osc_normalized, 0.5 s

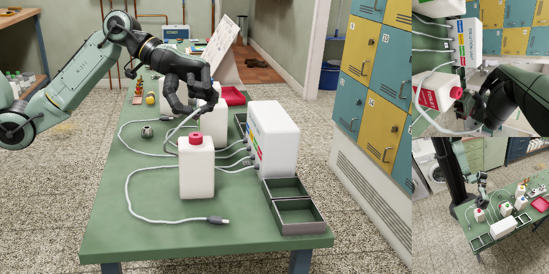R 596 -268 213, -7 -77 -63, 100 -9 0, 5, tips 24 38 129, 25 69 131, 8 55 75, -14 52 67. Camera 293 -928 516, 39 81 -45, 90 -44 0

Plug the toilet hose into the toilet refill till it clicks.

[-0.002, 0.012, -0.028, -0.238, 0.033, -0.003, 1.00, 0.000, 0.000, 0.000, 0.000, 0.000, 0.000, 0.000, 0.000, 0.000, 0.000, 0.000, 0.007]
